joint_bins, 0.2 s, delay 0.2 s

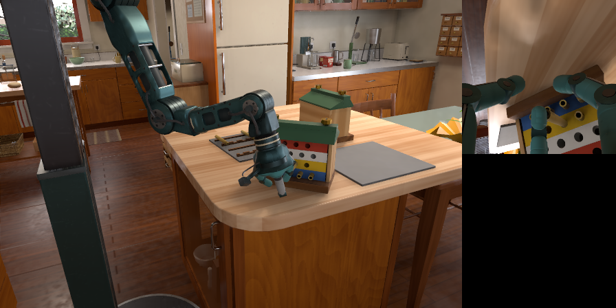R joints 52 17 91 -2 -89 -119, 399 -290 974, 39 36 -85, 21 86 46, 36, tips 0 -26 152, 23 13 152, -23 13 153. Torso joints 834. Base. Camera -23 -971 1377, 36 86 -37, 92 -40 -3

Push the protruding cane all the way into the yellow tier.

116 129 127 124 127 139 62 128 128 128 128 128 128 128 128 128 128 128 128 128
